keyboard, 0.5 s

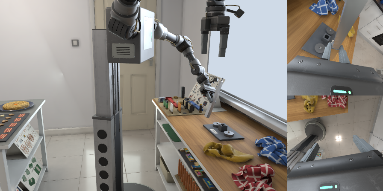R 247 71 871, 0 100 0, 26 0 -96, 110. L 459 448 1526, 15 57 -81, -87 -31 -38, 24. Base. Camera 629, 0 26 97, 100 0 0

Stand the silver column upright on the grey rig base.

L> d29 r3 s45 e10 l16 x24
